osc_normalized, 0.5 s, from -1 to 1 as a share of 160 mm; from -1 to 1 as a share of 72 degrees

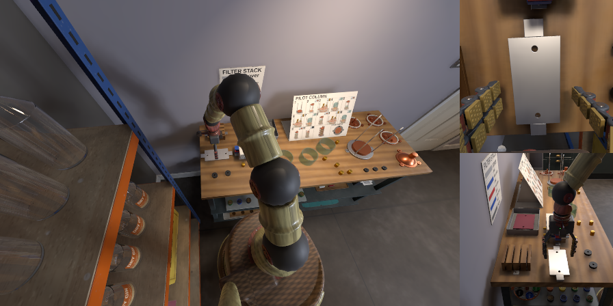R 640 48 58, -1 0 -100, -98 22 1, 101. Base. Camera 49 169 927, 52 -19 -83, -34 -94 0

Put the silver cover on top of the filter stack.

[-0.002, -0.006, -0.014, 0.000, 0.000, 0.000, -0.52, 0.000, 0.000, 0.000]
